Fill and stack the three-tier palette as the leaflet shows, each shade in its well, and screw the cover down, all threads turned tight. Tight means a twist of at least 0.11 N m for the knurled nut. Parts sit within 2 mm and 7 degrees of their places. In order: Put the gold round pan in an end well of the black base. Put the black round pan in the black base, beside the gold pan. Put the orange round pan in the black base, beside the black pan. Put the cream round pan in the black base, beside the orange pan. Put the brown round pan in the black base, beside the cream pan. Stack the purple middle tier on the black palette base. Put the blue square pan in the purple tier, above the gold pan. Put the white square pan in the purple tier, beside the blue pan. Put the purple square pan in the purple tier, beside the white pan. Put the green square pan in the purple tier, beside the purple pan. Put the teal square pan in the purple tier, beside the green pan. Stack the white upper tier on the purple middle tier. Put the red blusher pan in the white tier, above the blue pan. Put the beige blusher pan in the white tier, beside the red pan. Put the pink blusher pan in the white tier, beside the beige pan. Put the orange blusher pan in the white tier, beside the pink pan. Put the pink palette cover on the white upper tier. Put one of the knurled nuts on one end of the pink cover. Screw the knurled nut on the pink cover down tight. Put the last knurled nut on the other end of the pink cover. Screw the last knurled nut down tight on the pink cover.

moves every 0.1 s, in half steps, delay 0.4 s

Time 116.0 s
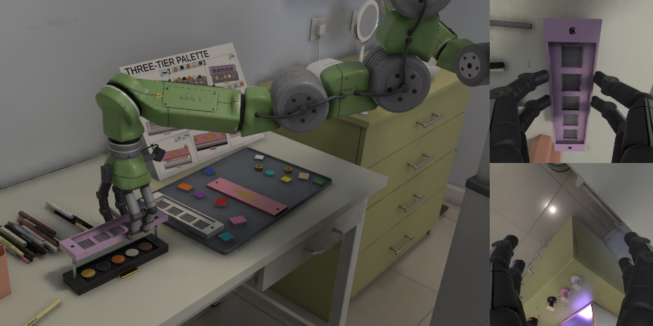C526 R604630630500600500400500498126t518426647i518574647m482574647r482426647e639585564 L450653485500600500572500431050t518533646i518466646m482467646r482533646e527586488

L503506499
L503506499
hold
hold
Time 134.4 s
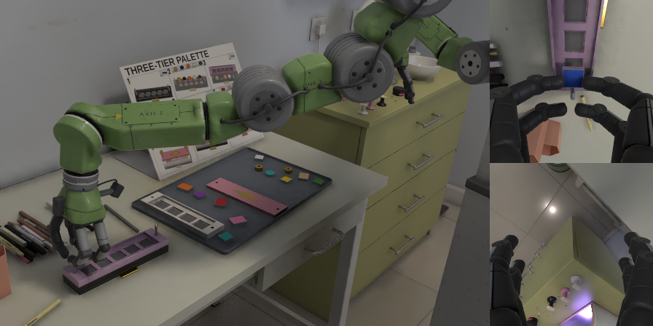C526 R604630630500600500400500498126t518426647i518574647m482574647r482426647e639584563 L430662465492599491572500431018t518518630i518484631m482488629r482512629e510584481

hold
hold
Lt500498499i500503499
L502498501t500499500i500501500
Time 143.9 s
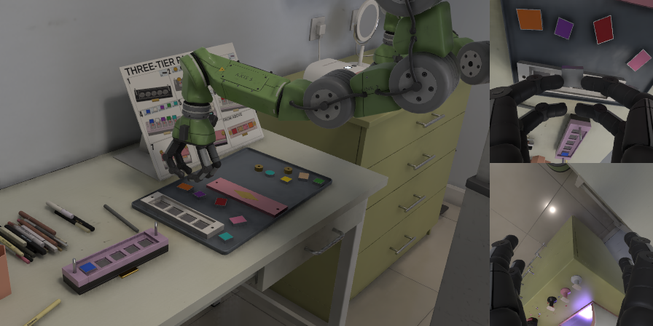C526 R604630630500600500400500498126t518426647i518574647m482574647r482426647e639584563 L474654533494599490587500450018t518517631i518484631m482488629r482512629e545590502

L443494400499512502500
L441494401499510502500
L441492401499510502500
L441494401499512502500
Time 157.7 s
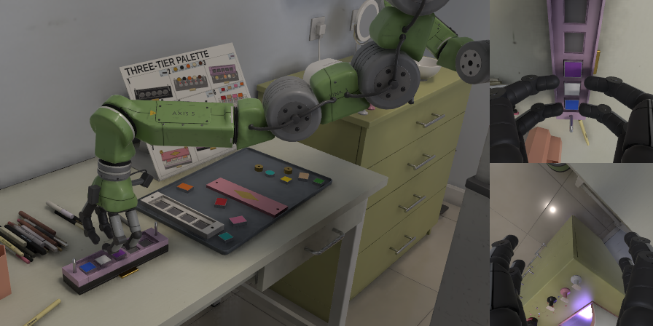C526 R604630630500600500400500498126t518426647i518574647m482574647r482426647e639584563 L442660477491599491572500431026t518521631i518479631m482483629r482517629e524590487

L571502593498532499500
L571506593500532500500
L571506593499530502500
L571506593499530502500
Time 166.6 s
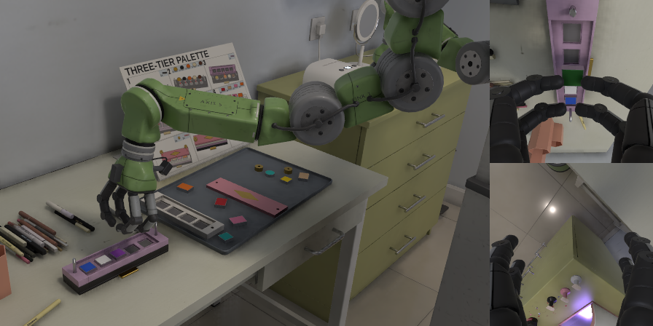C526 R604630630500600500400500498126t518426647i518574647m482574647r482426647e639584563 L447658482483597481572499431018t518518631i518484631m482487629r482513629e535594491

L504512502
L504526502500498500500
L504530502500496500500
L502526501
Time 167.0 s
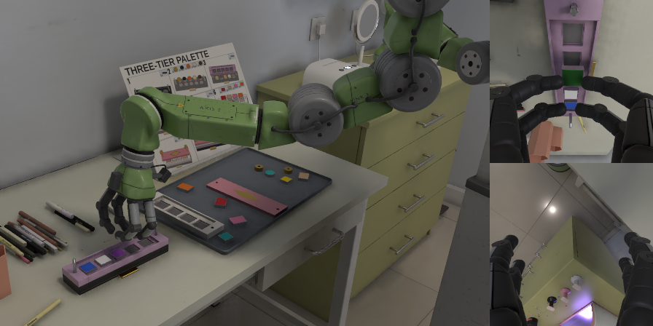C526 R604630630500600500400500498126t518426647i518574647m482574647r482426647e639584563 L447660482482597481572500431018t518518631i518484631m482487629r482513629e535594491

L504522502
L503516499
hold
hold
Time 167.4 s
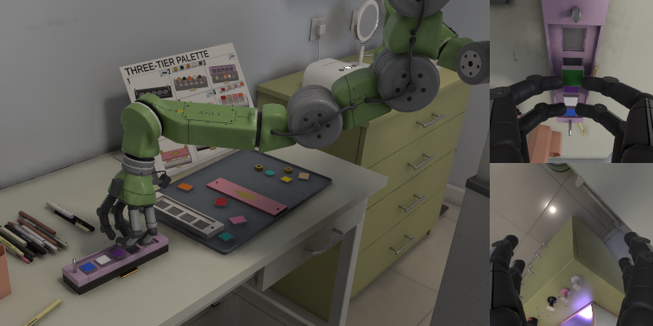C526 R604630630500600500400500498126t518426647i518574647m482574647r482426647e639584563 L447664482483597481573500432018t518518631i518484631m482487629r482513629e535595491

L502500501
hold
Lt500498499i500503499
Lt500499500i500501500
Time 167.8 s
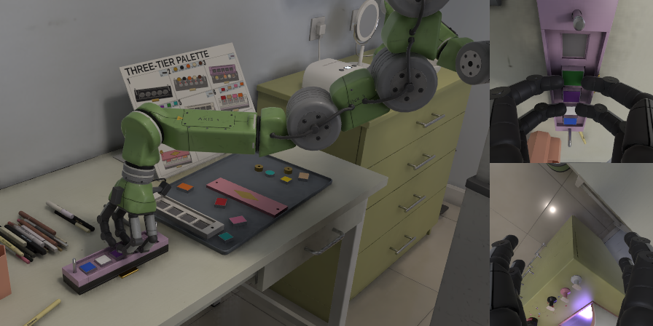C526 R604630630500600500400500498126t518426647i518574647m482574647r482426647e639584563 L447668483483597481573500432018t518518631i518484631m482487629r482513629e535596491

Lt500501500i500499500m500499500r500501500
Li500498500m500498500r500502500
L503500499t500502500i500497500m500497500r500503500
Lt500503500i500496500m500497500r500503500
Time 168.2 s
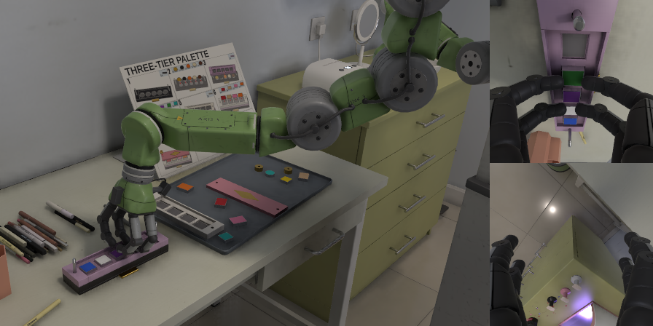C526 R604630630500600500400500498126t518426647i518574647m482574647r482426647e639584563 L447668483483597481573500432018t518518631i518484631m482487629r482513629e535596491

Lt500504500i500496501
Li500496501
Lt500503501
Li500497501
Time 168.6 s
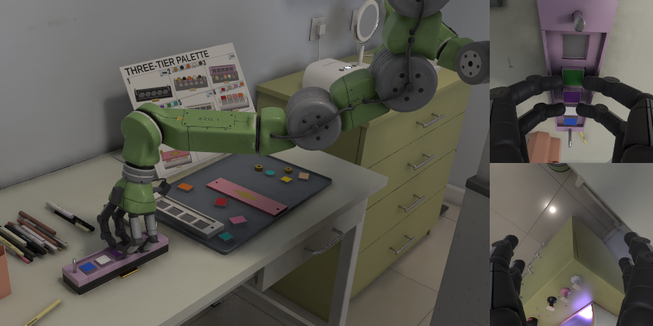C526 R604630630500600500400500498126t518426647i518574647m482574647r482426647e639584563 L448668483483597481573500432019t518519630i518483630m482485629r482515629e535596491

Lt500502501i500497501
Lt500502501
Li500497502
hold
R503494499
R501486498e500484500 L501502498e499498502
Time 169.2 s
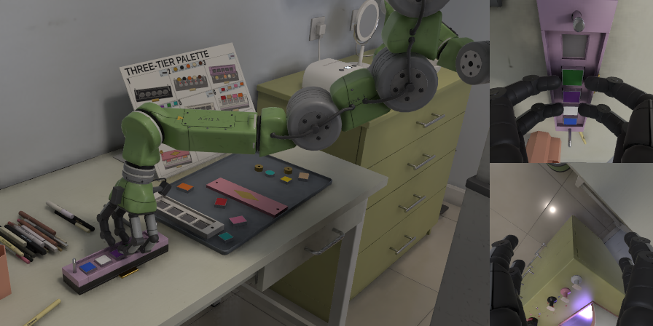C526 R604630630500600500400500498126t518426647i518574647m482574647r482426647e639584563 L448668483483597481573500432025t518522630i518480630m482483629r482516629e535596491

R501476498e500476500 Lt500502502e497492501
R500468500e499472502 L501504498i500497502e497488501
R503476499e501478503 Le497488501
R503482499e502484501 Le497488501
R501486498e500486500 L503504499t500501501e497490501
R500486500e500486500 Le499490502
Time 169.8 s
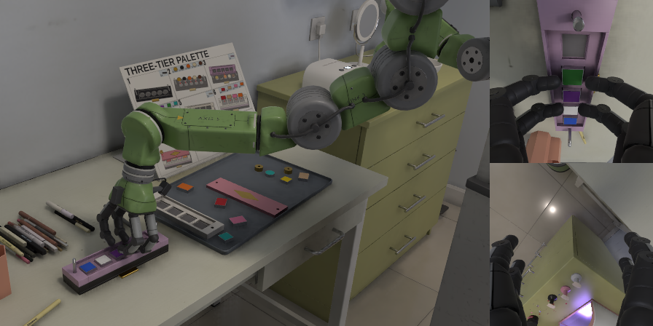C526 R604627630500600500400500498126t518426647i518574647m482574647r482426647e639580563 L447667483483597481573500432026t518522631i518480630m482483629r482516629e534594491

R501486498e500486500 Le499490502
R501486498e500488500 Le497492501
R501488498e500490500 Le497494501
R501490498e500492500 Le499494502
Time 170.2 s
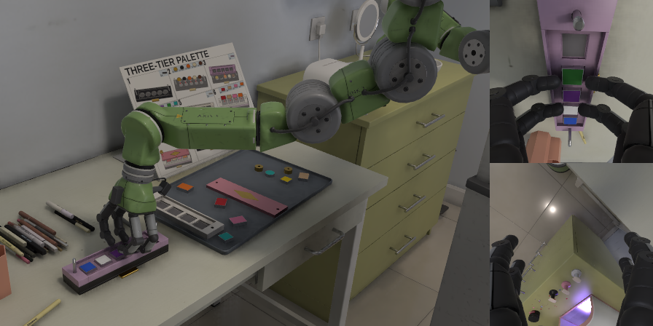C526 R604623630500600500400500498126t518426647i518574647m482574647r482426647e639577563 L448667483483597481573500432026t518522631i518480631m482483629r482516629e534592491

R501490498e502492501 Le499494502
R500490500e502492501 Le499494502
R502492501e502492501 Le499496502
R503494499e502494501 Lt500500501e499496502
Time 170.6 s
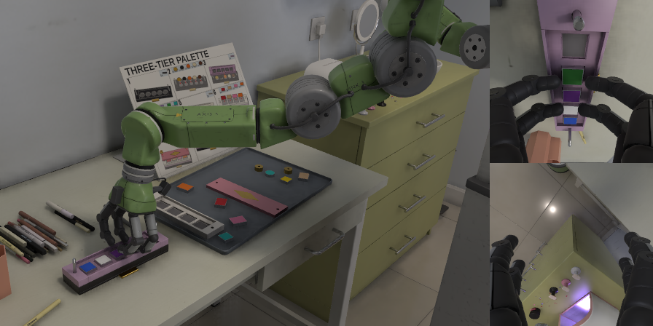C526 R604620630500600500400500498126t518426647i518574647m482574647r482426647e639574563 L448667483483597481573500432026t518522631i518480631m482483629r482516629e533590491

R501494498e500496500 Le499496502
R501494498e500490500 Le497488501
R500486500e500482500 Le496482500
R503482499e500478500 L502502501t500501501e496480500
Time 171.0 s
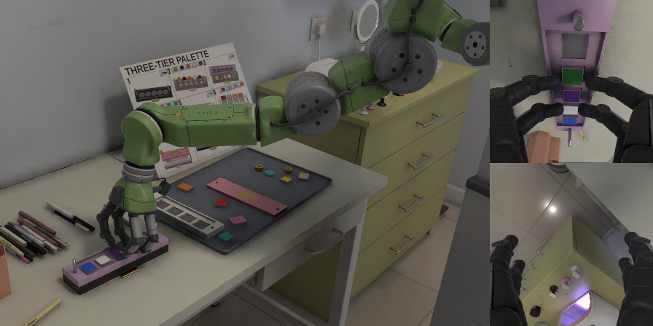C526 R604619630500600500400500498126t518426647i518574647m482574647r482426647e639573563 L448667483483597481573500432026t518522631i518480631m482483629r482516629e533588491

R503484499e500484500 Le497486501
R501492498
L503502499
hold
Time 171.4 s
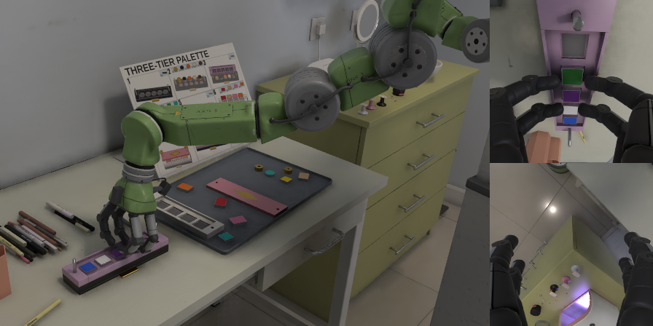C526 R604617630500600500400500498126t518426647i518574647m482574647r482426647e639571563 L448667483483597481573500432026t518522631i518480631m482483629r482516629e533586491

Lt500501500
hold
R503498499 L503500499
L503484499499498502500
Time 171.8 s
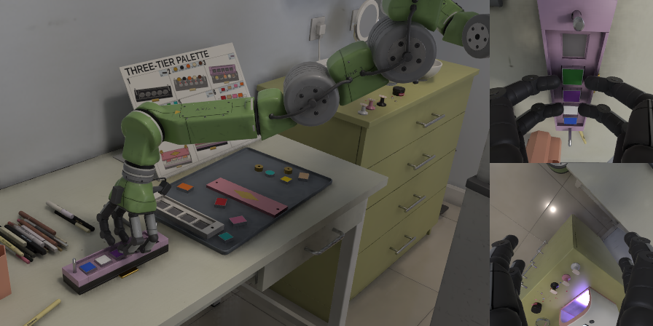C526 R604615630500600500400500498126t518426647i518574647m482574647r482426647e639569563 L448667483483597481573500432026t518522631i518480631m482483629r482516629e532584491

L504466497499496502500i500498501
L504444497499494502500t500499500i500500499m500498500r500502500
L505434498500488500500t500498500i500502499m500498501r500503501
L514442502500478500500m500498501
L523460507500468500500t500498500
L533478509501462498500m500499501
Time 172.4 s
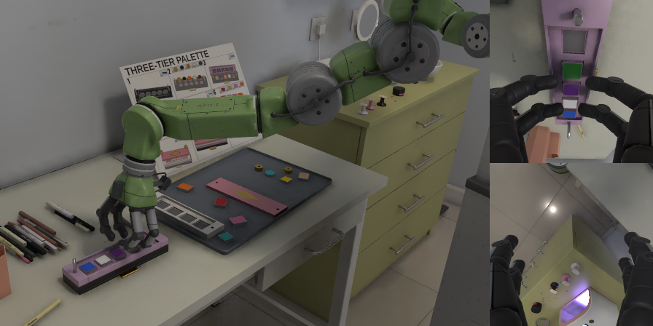C526 R604615630500600500400500498126t518426647i518574647m482574647r482426647e639569563 L448663482482596480574500433029t518523631i518478632m482483629r482516629e533584491

L539486512501462498500
L543492512500462500500r500501500
L545496512500462500500
L544498514500462500500
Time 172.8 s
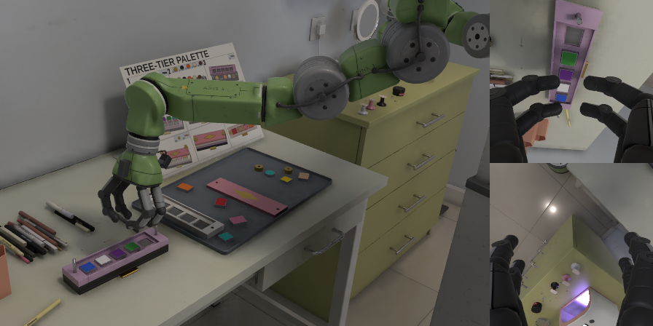C526 R604615630500600500400500498126t518426647i518574647m482574647r482426647e639569563 L451653483485596478585501447024t518520631i518480631m482481630r482519630e536581492

L544500514501462498500
L544502514501462498500
L543502516500462500500
L545502517500462500500
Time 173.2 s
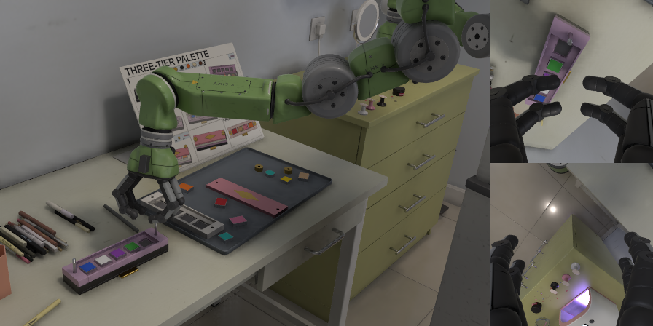C526 R604615630500600500400500498126t518426647i518574647m482574647r482426647e639569563 L461651486493596475597501476024t518520631i518480631m482481631r482520630e542580493

L545502517501462498500
L546502515501462498500
L543502516501462498500
L545502517500462500500
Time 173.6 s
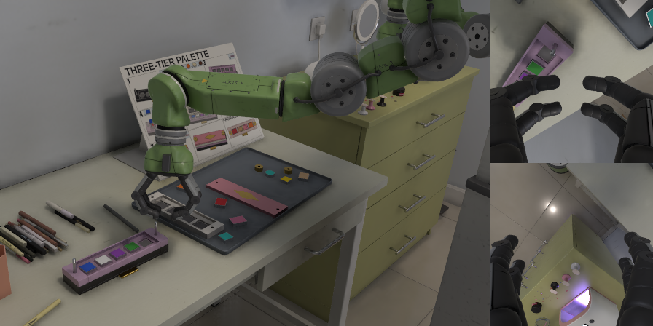C526 R604615630500600500400500498126t518426647i518574647m482574647r482426647e639569563 L470652490500596474600501504024t518520631i518480631m482481631r482520630e546579493

L545500517500462500500
L543500516500464500500
L542500518501464498500
L544502519501462498500
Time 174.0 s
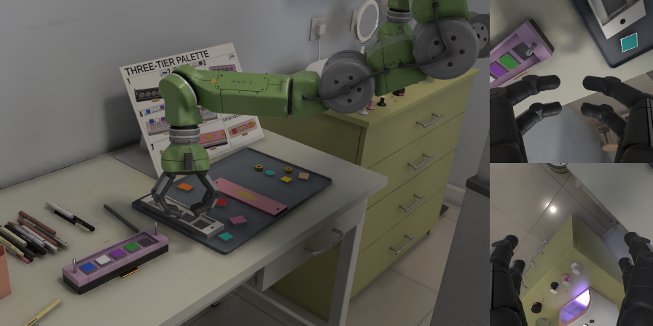C526 R604615630500600500400500498126t518426647i518574647m482574647r482426647e639569563 L480653493507597475595501531024t518520631i518480631m482481631r482520630e549578493

L544502519501462498500
L542504520500462500500
L542506520500464500500
L541512517503468499500
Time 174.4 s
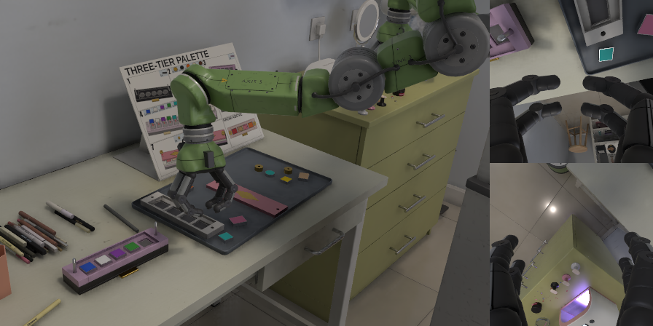C526 R604615630500600500400500498126t518426647i518574647m482574647r482426647e639569563 L488653497513597477585501552024t518520631i518480631m482481631r482520630e552577493

L535518514503474499500
L525524512500486500500
L517528506
L508520502
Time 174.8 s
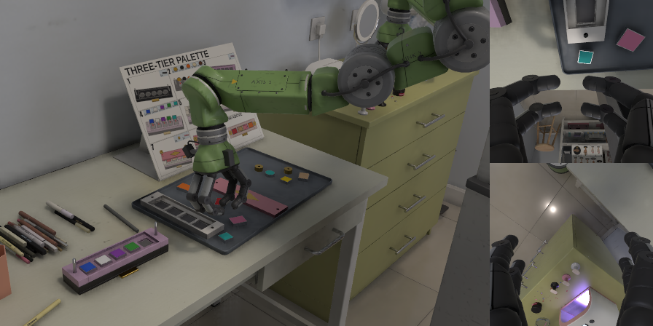C526 R604615630500600500400500498126t518426647i518574647m482574647r482426647e639569563 L498655502519597482566501575024t518520631i518480631m482481631r482520630e558575492

hold
hold
hold
L502504496502508501500t500502500i500498500m500497500r500502501e497492501
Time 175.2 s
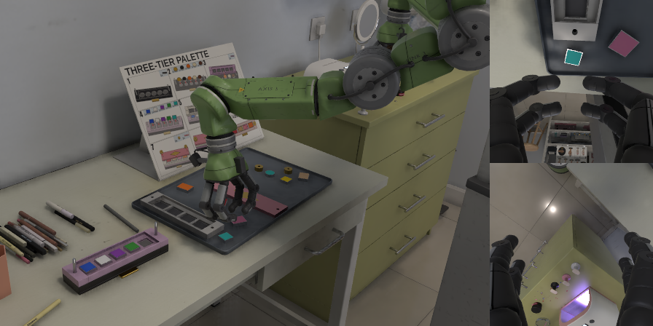C526 R604615630500600500400500498126t518426647i518574647m482574647r482426647e639569563 L501660503520597483562501579024t518520631i518480631m482481631r482520630e559576492

L502508496502514501500
L502512496500518500500r500502500
L502512496500520500500
L500510496500520500500
L502514496502518501500
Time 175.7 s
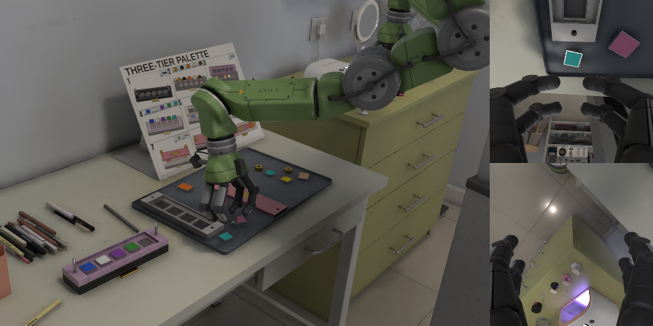C526 R604615630500600500400500498126t518426647i518574647m482574647r482426647e639569563 L501660503520597483563500577024t518520631i518479631m482480631r482520630e559575492

L501524498502512501500
L503536499
L500534500
L501528498
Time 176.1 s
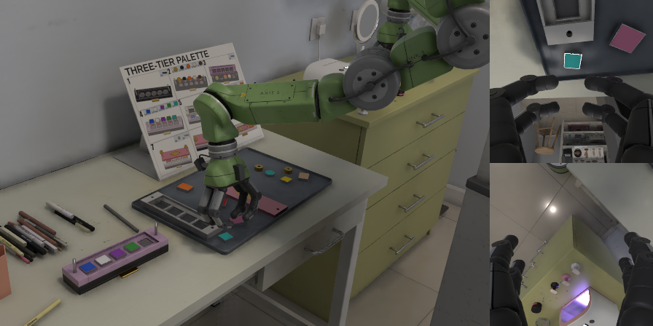C526 R604615630500600500400500498126t518426647i518574647m482574647r482426647e639568563 L501663503518597481573500568028t518522631i518478631m482478631r482522631e559576492

L501522498
L503516499
L501506498
hold
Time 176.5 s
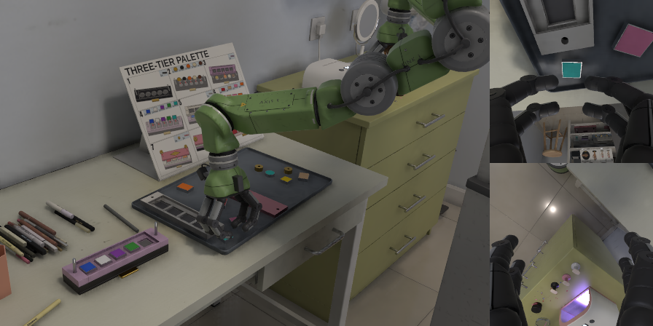C526 R604615630500600500400500498126t518426647i518574647m482574647r482426647e639568563 L501670503517597481577500564028t518522631i518478631m482478631r482522631e558579493

hold
hold
Lt500494500i500506500m500505500r500495500
hold
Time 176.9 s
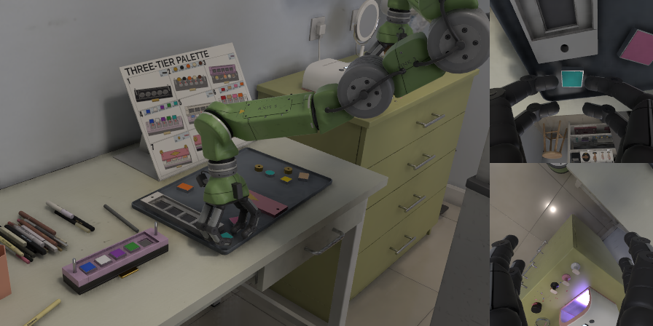C526 R604615630500600500400500498126t518426647i518574647m482574647r482426647e639568563 L501673502517597481577500564028t518522631i518478631m482478631r482522631e558580493

Lm500505500r500495500
Lt500500499m500505500r500495500
Li500504498m500503499r500498499
hold
L500490500t500498499i500504498m500502498r500498499
